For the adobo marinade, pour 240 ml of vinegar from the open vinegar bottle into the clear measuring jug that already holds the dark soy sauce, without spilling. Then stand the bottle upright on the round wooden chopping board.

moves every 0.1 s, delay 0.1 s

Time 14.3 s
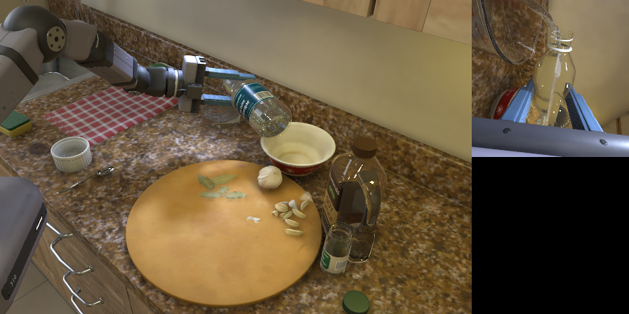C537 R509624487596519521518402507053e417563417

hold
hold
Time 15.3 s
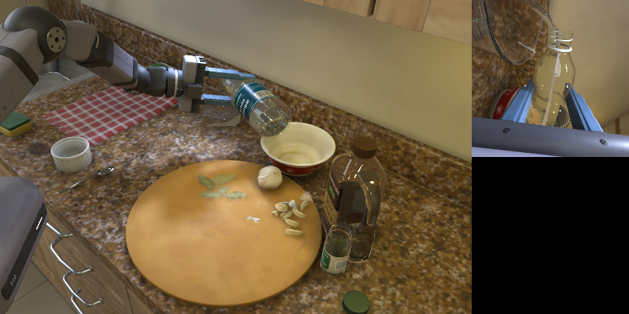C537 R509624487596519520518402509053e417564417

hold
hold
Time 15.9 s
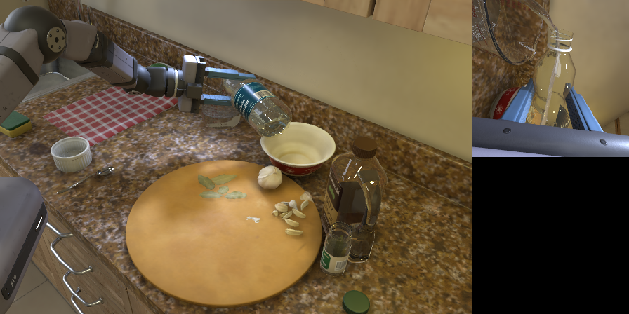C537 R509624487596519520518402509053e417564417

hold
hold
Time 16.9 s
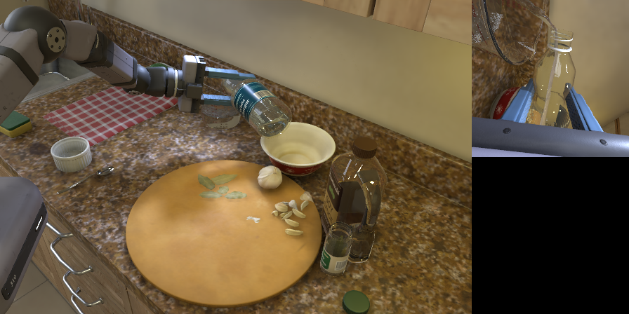C537 R509624487596519520518402509053e417564417

hold
hold
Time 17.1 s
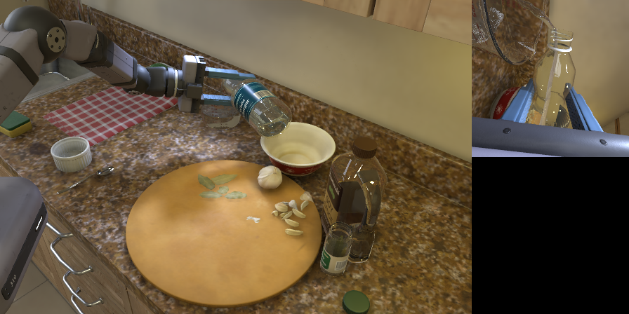C537 R509624487596519520518402509053e417564417

hold
hold
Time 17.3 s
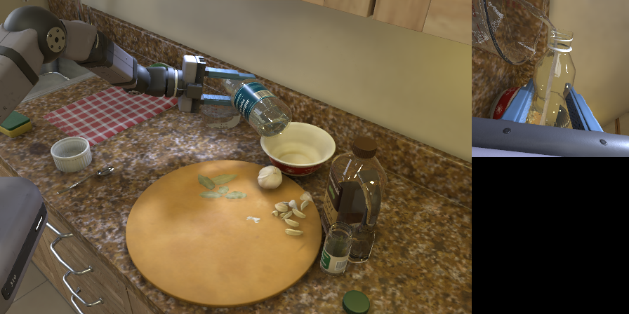C537 R509624487596519520518402509053e417564417

hold
hold
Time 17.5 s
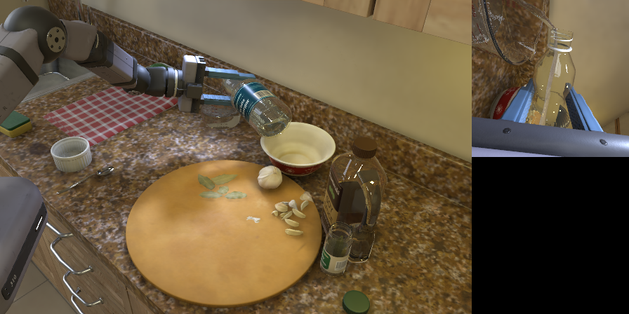C537 R509624487596519520518402509053e417564417

hold
hold
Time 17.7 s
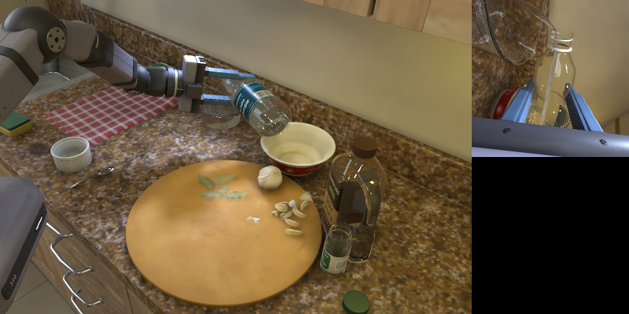C537 R509624487596519520518402509053e417564417

hold
hold
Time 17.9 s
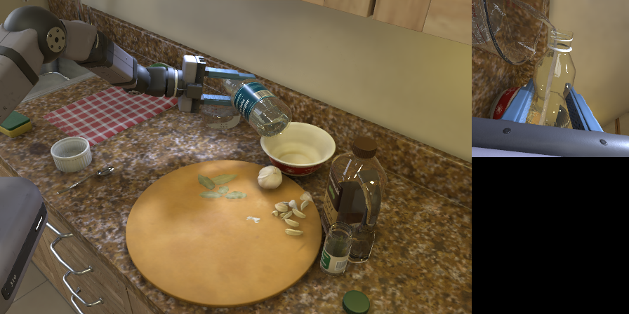C537 R509624487596519520518402509053e417564417

hold
hold
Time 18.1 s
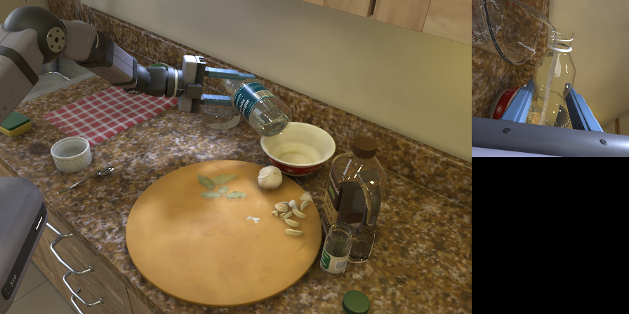C537 R509624487596519520518402509053e417564417

hold
hold
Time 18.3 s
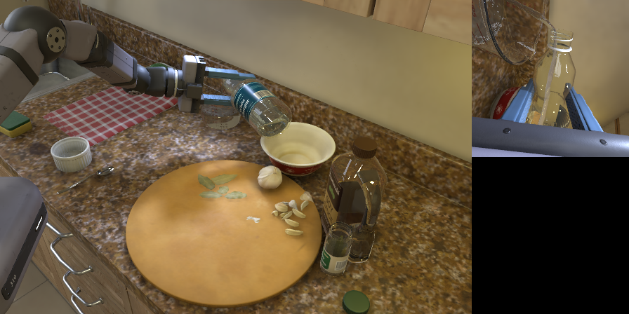C537 R509624487596519520518402509053e417564417

hold
hold
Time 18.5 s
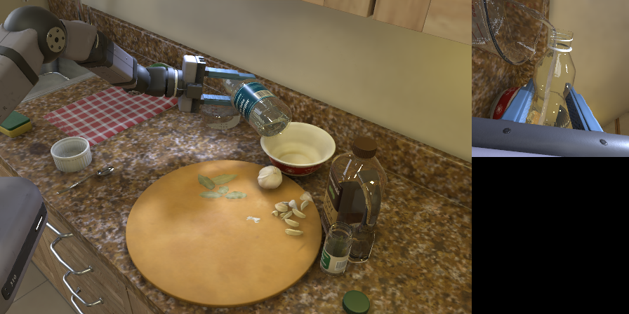C537 R509624487596519520518402509053e417564417

hold
hold
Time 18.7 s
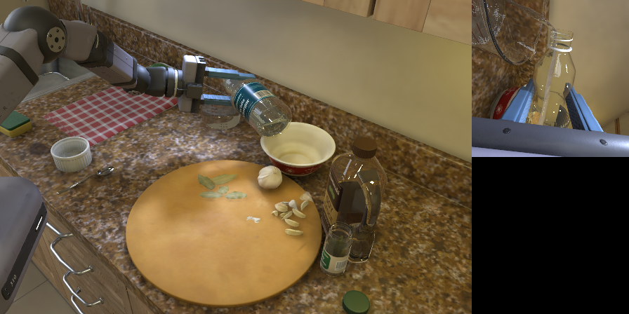C537 R509624487596519520518402509053e417564417

hold
hold
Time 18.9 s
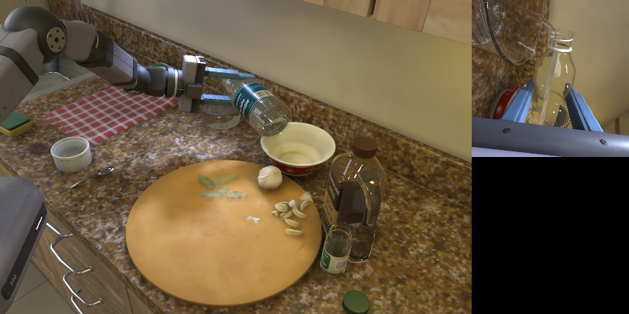C537 R509624487596519520518402509053e417564417

hold
hold
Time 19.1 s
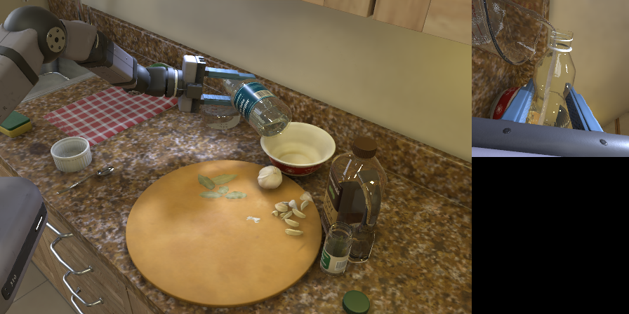C537 R509624487596519520518402509052e417564417

hold
hold
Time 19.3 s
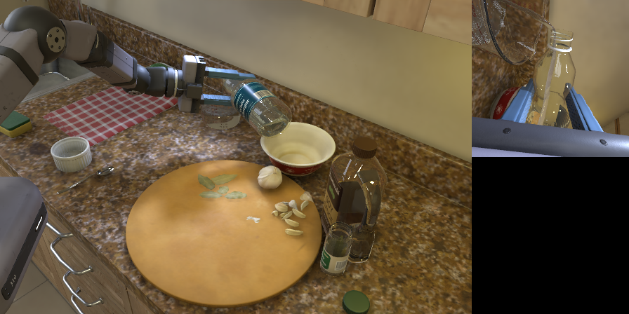C537 R509624487596519520518402509052e417564417

R499498499502500501500
R499496499505500502500
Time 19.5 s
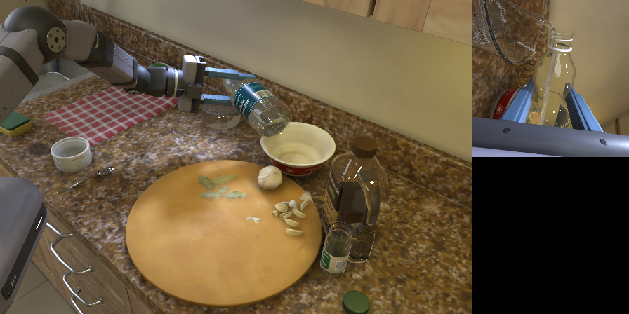C537 R509624487596519520518402509052e417564417

R499495499506500502500
R499496499505500502500
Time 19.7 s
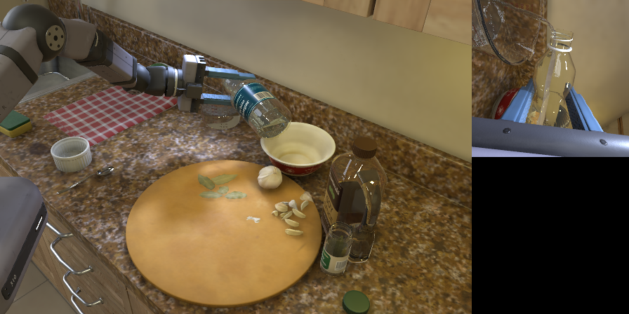C537 R509623487596520521520402504052e417562416

R499497499504500502500
R499497499502500501500
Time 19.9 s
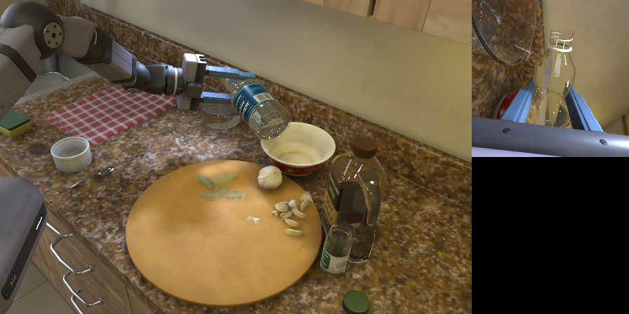C537 R508623487595521523522402499052e417561415

R499497499501500500500
R499498500
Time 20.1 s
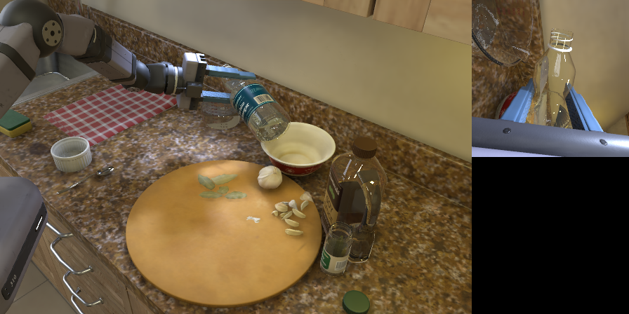C537 R508622487595522523523403497052e417560415

hold
hold
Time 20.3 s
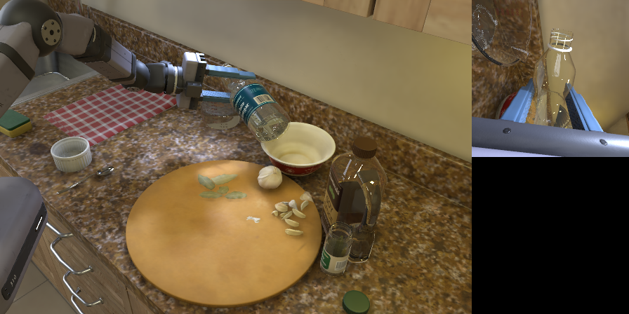C537 R508622487595522523523403496052e417560415

hold
hold
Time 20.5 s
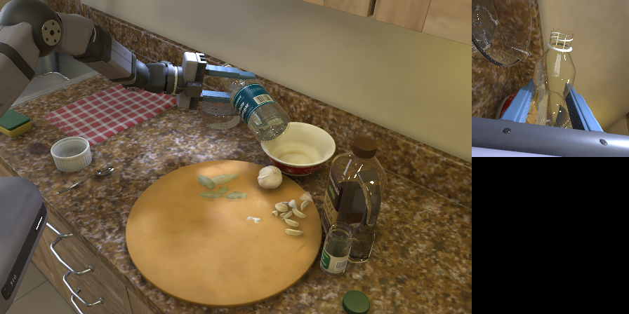C537 R508622487595522523523403496052e417560415

hold
hold
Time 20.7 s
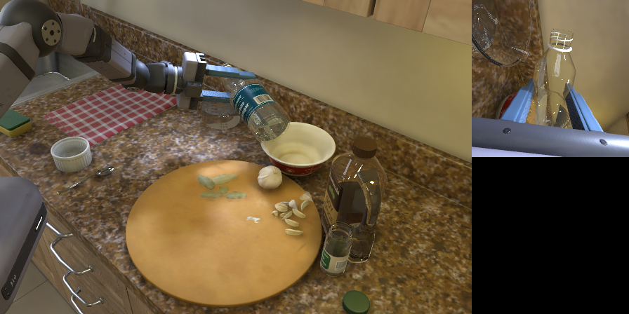C537 R508622487595522523523403496052e417560415

hold
hold
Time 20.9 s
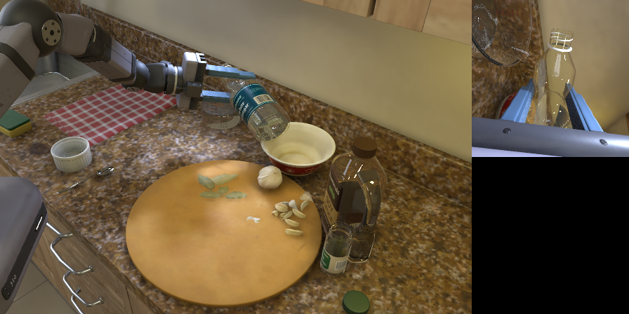C537 R508622487595522523523403496052e417560415

hold
hold
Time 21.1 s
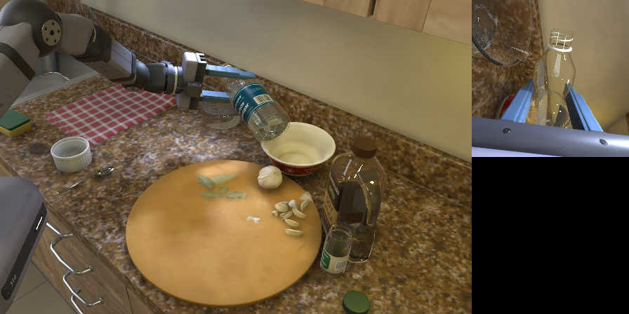C537 R508622487595522523523403496052e417560415

hold
hold
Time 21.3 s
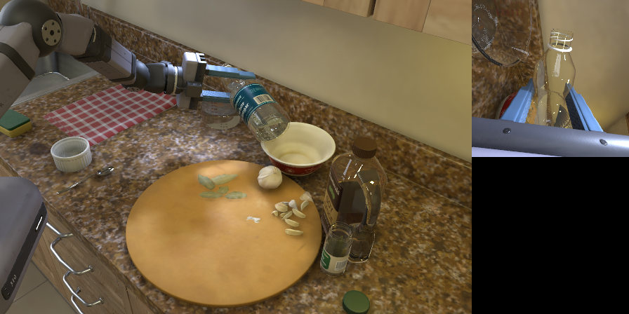C537 R508622487595522523523403496052e417560415

hold
hold
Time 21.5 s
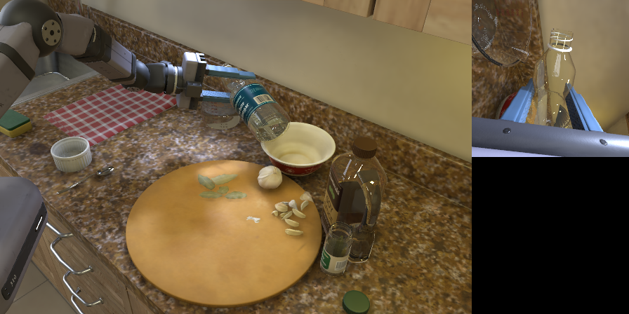C537 R508622487595522523523403496052e417560415

hold
hold
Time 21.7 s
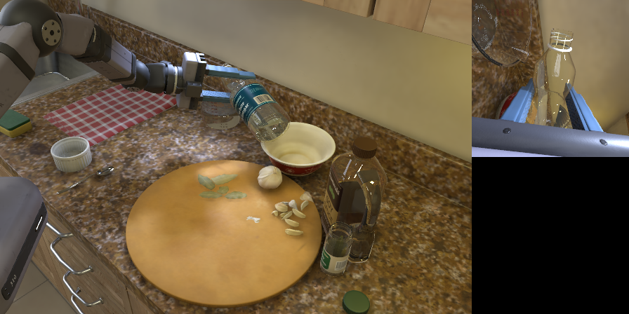C537 R508622487595522523523403496052e417560415

R500499499498500499500
hold
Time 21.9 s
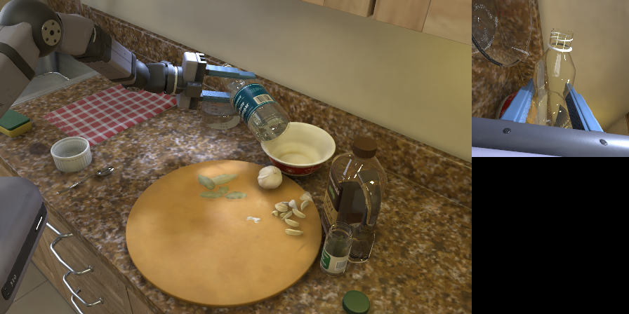C537 R508622487595522523523403496052e417560415

R500499500497500498500
R500500500
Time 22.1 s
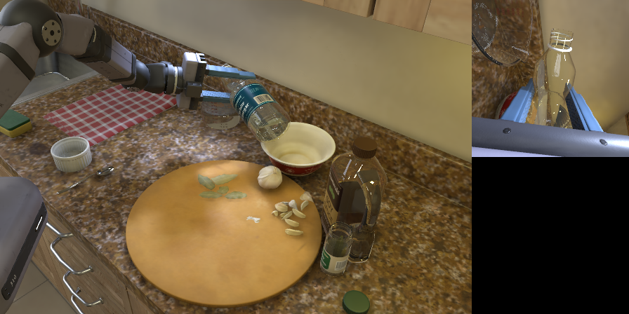C537 R508622487595522523523403497052e417560415

R500500500497500498500
R500500499496500498500
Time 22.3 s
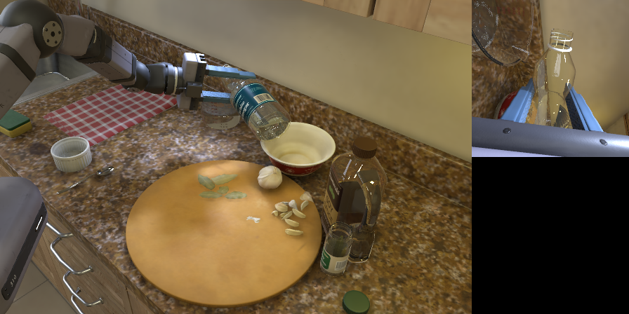C537 R508623487595521523522402498052e417561416

R500500500496500498500
R500500500496500498500
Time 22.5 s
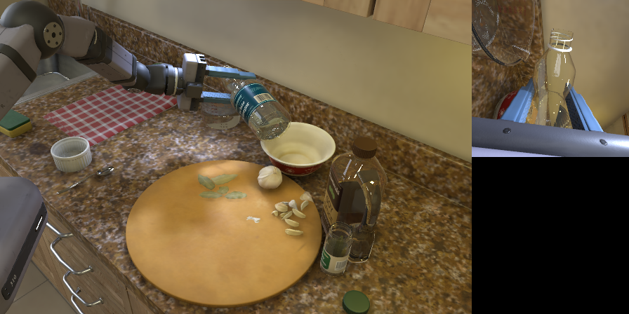C537 R509623487595521522521402501052e417562416

R500500500496500498500
R500500499496500498500
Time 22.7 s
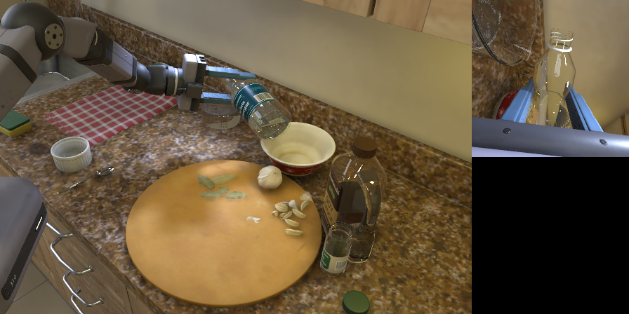C537 R509623487596520522520402503052e417562416

R500500499496500498500
hold
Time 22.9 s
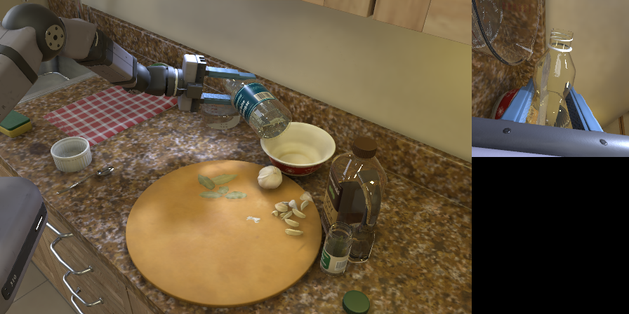C537 R509623487596519521519402505052e417563416

R499499500497500499500
R499499500
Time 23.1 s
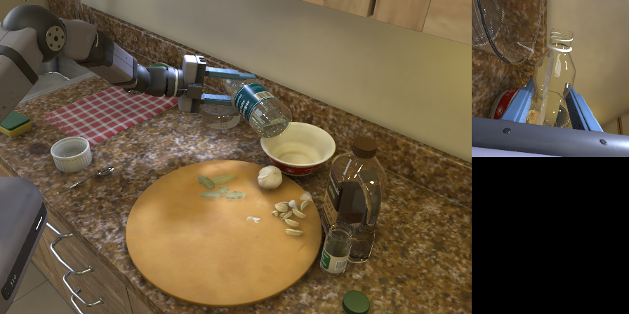C537 R509624487596519521518402506052e417563417

R499500500498500499500
R500500500498500499500
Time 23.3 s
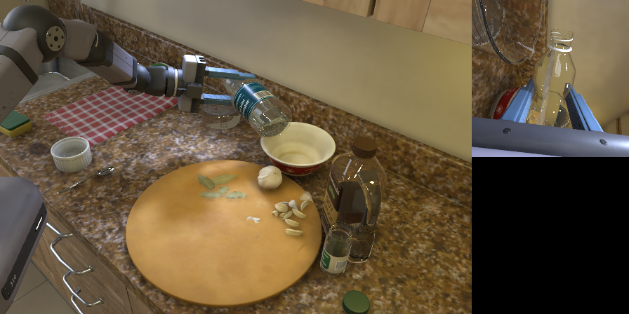C537 R509624487596519521518402507052e417563417

hold
R500499499498500499500
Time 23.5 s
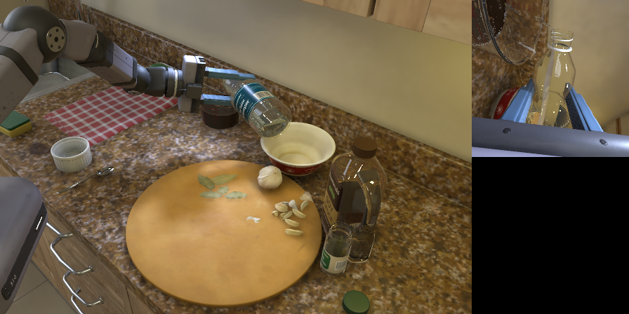C537 R509624487596519520518402508052e417564417

hold
hold
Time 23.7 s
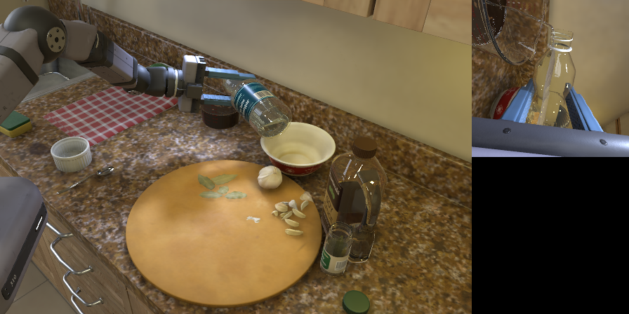C537 R509624487596519520518402509052e417564417

R499498500
hold
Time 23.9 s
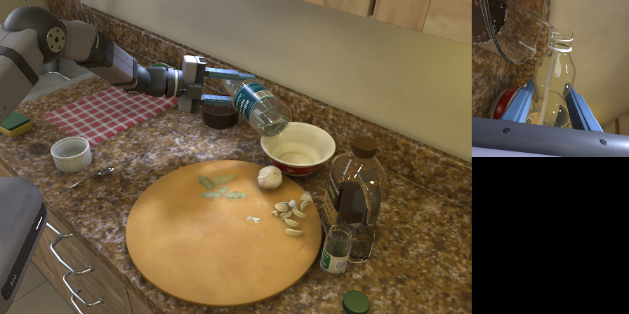C537 R509624487596519520518402509052e417564417

hold
hold
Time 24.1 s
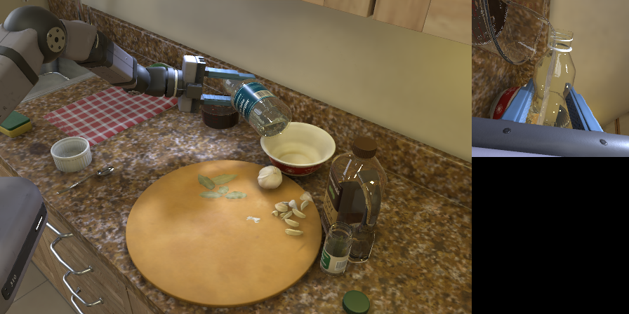C537 R509624487596519520518402509052e417564417

hold
hold
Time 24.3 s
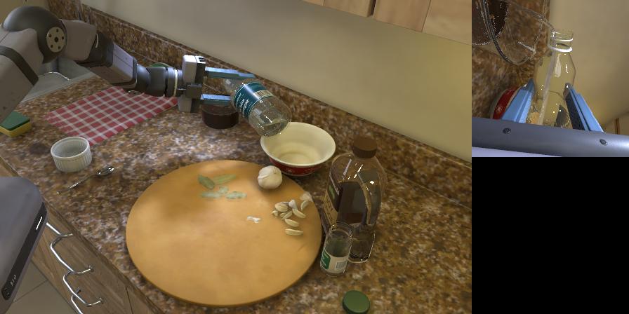C537 R509624487596519520518402509052e417564417

R500499499500500499500
R500498499502500500500
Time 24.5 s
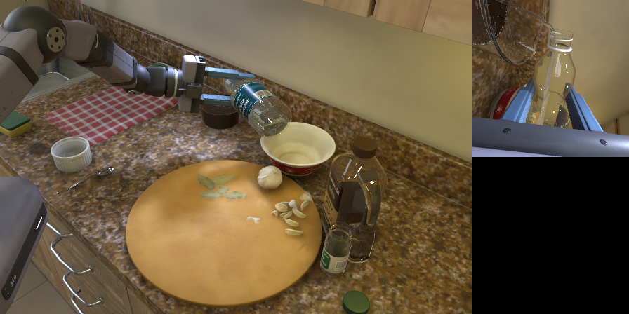C537 R509624487596519520518402509052e417564417

R500497499504500502500
R499495499506500503500
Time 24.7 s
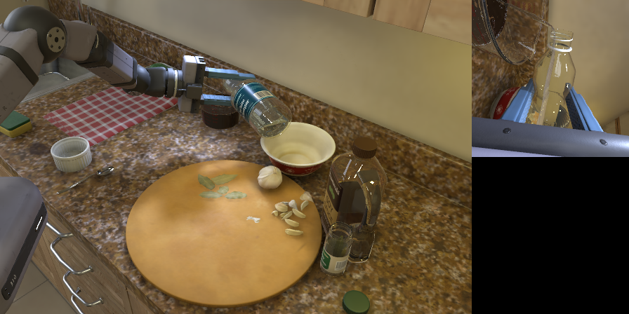C537 R509624487596519521518402506052e417563416

R498496499506500503500
R498496499504500501500
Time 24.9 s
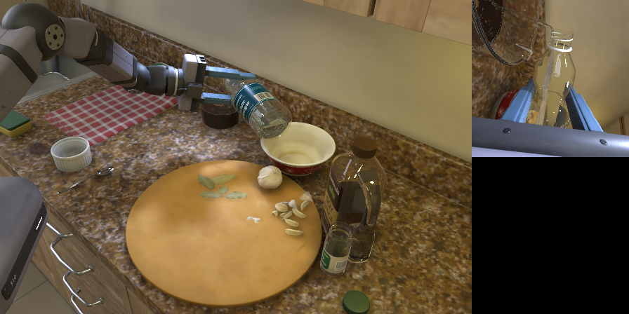C537 R509623487595521522521402501052e417561415

R498497500502500501500
R499498500
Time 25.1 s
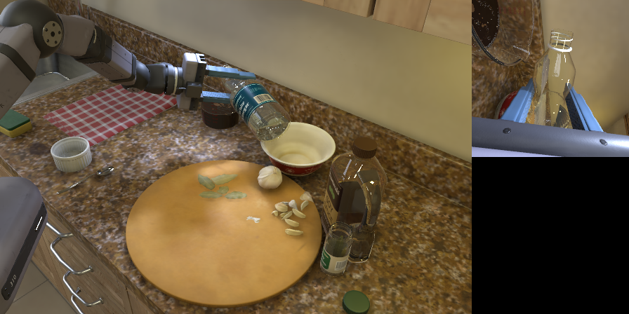C537 R508622487595521523522403498052e417561415

hold
R500499499499500499500
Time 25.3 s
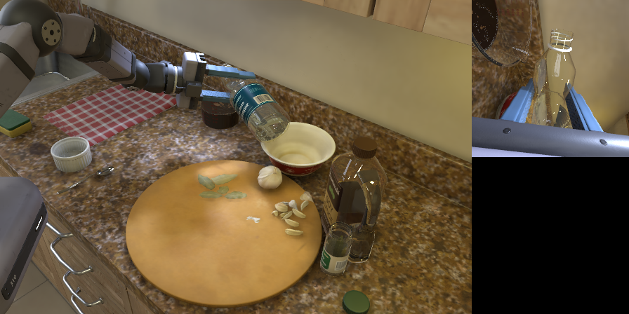C537 R508622487595522523524403497052e417560415

hold
hold
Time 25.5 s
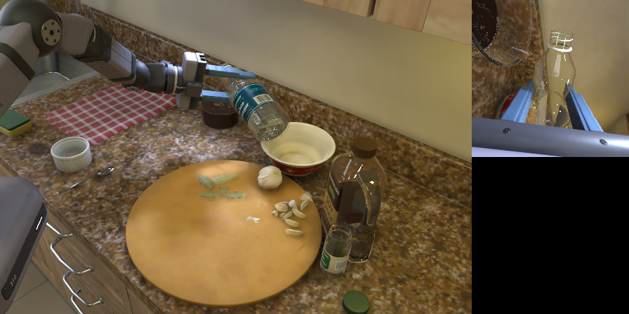C537 R508622487595522523523403496052e417560415

hold
hold
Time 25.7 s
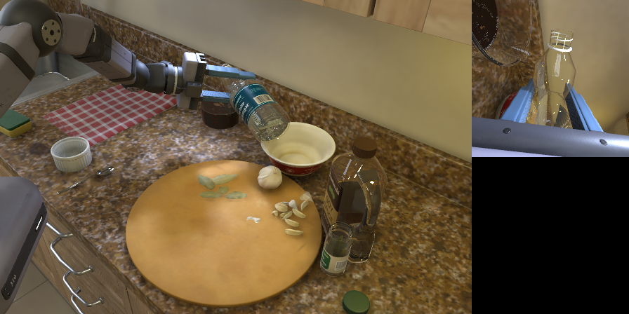C537 R508622487595522523523403496052e417560415

hold
hold
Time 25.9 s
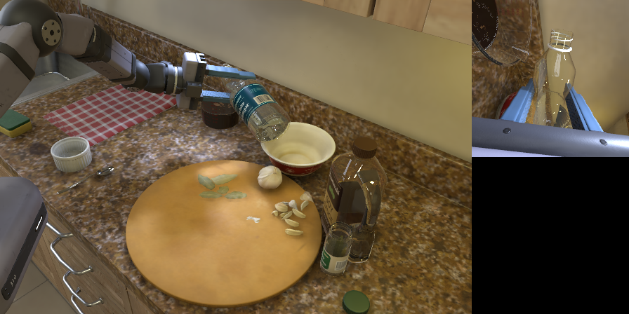C537 R508622487595522523523403496052e417560415

hold
hold
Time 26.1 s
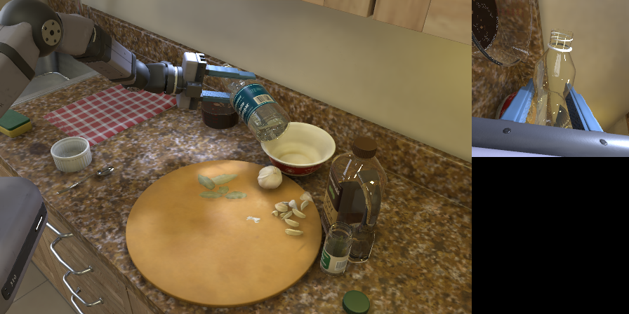C537 R508622487595522523523403496052e417560415

hold
hold
